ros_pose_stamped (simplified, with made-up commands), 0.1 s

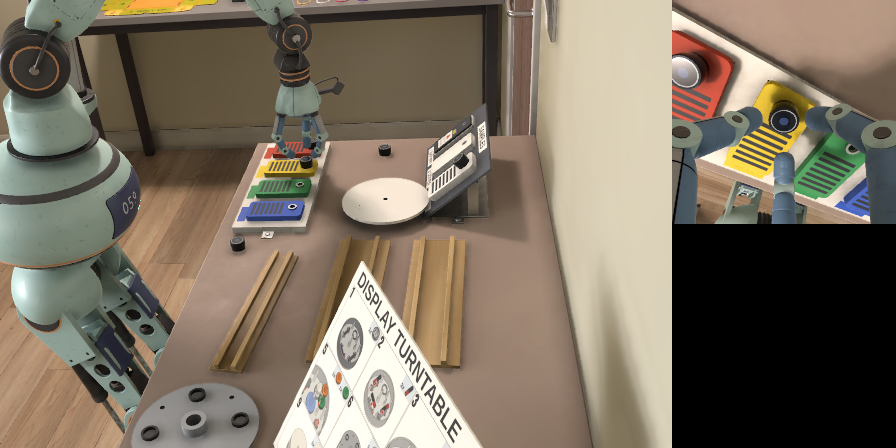R 410 184 66, 0 0 -100, -2 -100 0, 39, tips 0 -27 146, 24 13 146, -24 14 146. Base. Camera 728 -1278 803, -15 84 -53, 99 12 -10
pose: {position: {x: 0.4099, y: 0.1841, z: 0.0661}, orientation: {x: -1.000, y: 0.011, z: 0.002, w: 0.002}}
gripper: {position: 0.0388}
thumb: {thumb_x: 0.0000, thumb_y: -0.0274, thumb_z: 0.1463}
index: {index_x: 0.0235, index_y: 0.0133, index_z: 0.1462}
middle: {middle_x: -0.0240, middle_y: 0.0141, middle_z: 0.1464}
base: {forward: 0.0000, left: 0.0000, turn_left: 0.000}

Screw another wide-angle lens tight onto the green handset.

pose: {position: {x: 0.4133, y: 0.1862, z: 0.0680}, orientation: {x: -1.000, y: -0.004, z: 0.002, w: 0.002}}
gripper: {position: 0.0390}
thumb: {thumb_x: 0.0000, thumb_y: -0.0280, thumb_z: 0.1456}
index: {index_x: 0.0241, index_y: 0.0140, index_z: 0.1462}
middle: {middle_x: -0.0236, middle_y: 0.0145, middle_z: 0.1460}
base: {forward: 0.0000, left: -0.0002, turn_left: 0.000}
